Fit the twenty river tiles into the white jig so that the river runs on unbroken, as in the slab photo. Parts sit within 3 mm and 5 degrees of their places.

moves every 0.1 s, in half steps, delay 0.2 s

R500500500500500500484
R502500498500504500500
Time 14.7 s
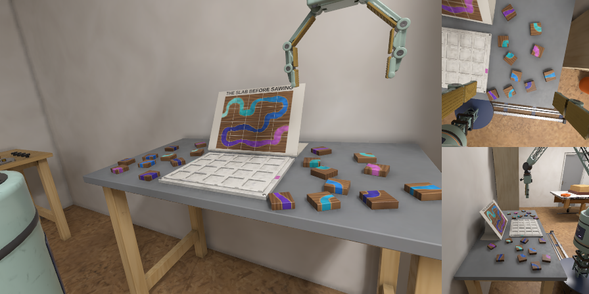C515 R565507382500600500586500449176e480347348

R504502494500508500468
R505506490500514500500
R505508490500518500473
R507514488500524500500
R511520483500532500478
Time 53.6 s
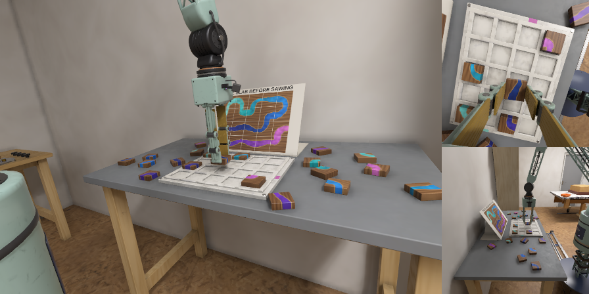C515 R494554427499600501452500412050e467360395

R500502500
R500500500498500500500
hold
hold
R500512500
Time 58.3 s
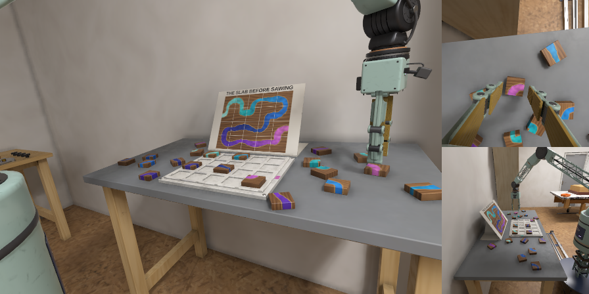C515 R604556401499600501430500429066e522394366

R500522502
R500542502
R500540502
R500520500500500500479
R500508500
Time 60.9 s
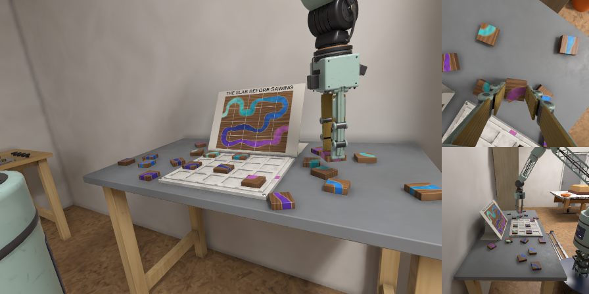C515 R568551404503600500503500400050e501372371

R403500513498444506500
R403500511500442504500
R405500511500442504500
R411504509500444504500
R421508508500446504500
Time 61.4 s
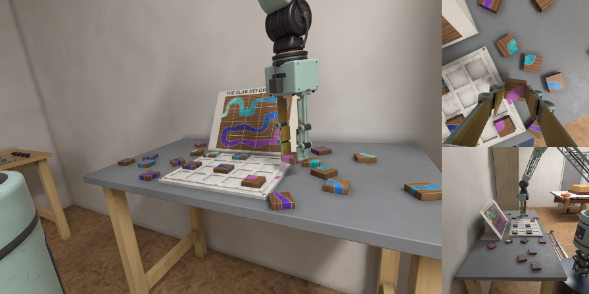C515 R541551407502600500555499417050e489364376

R439514507500454504500
R458520505500464504500
R476520502500478504500
R488514501500490502500
hold
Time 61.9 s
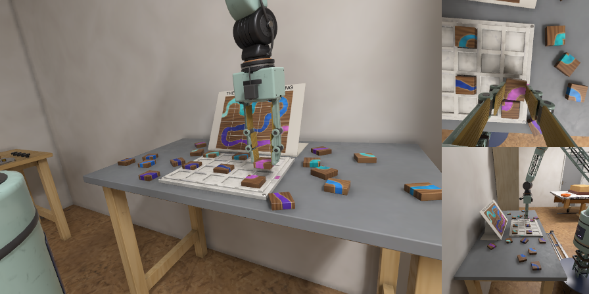C515 R524554409501600500585499448050e484363380

R500502500
R500500500
hold
R500502500
R500512500
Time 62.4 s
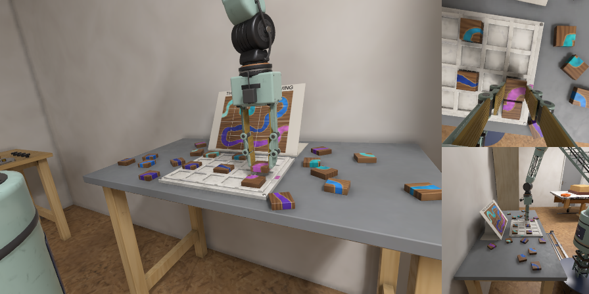C515 R523556409500600500586500449050e485363381

R500522500
R500522500
R500516500
R500512500
R500508500500500500515
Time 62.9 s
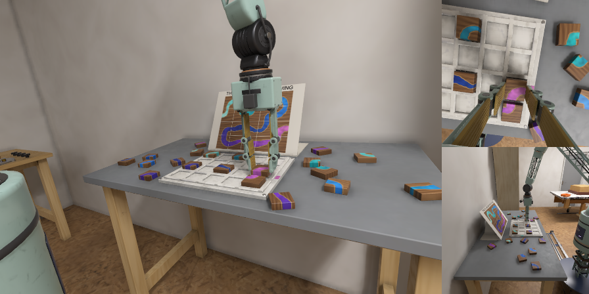C515 R523560409500600500586500449050e487366382

hold
hold
hold
hold
R500500500
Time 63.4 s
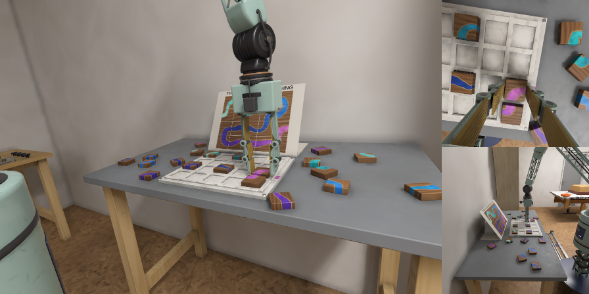C515 R523561409500600500586500449066e488367383

hold
hold
R502480500
R506462500500502500500
R518452497500508500500
R536458497500516500500
